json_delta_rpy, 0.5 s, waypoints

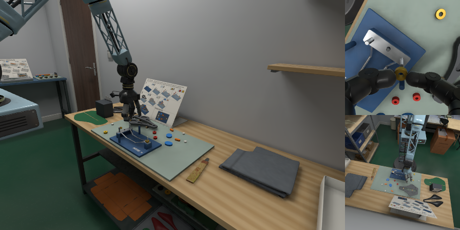R 631 -16 117, -1 0 -100, 90 44 -1, 13, tips 0 -21 158, 30 100 173, 0 15 160, -30 101 174. Base. Camera -36 -726 514, 79 50 -36, 55 -84 4

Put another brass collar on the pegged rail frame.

{"arm": {"position": {"x": 1.0, "y": 1.4, "z": -16.7}, "grip": 0.00, "thumb": {"thumb_x": 0.0, "thumb_y": 3.0, "thumb_z": -1.4}, "index": {"index_x": 0.0, "index_y": 0.1, "index_z": -0.1}, "middle": {"middle_x": 0.0, "middle_y": -3.9, "middle_z": -1.8}, "ring": {"ring_x": 0.0, "ring_y": 0.7, "ring_z": -0.6}}, "base": {"forward": 0.2, "left": 0.0, "turn_left": 0.0}}
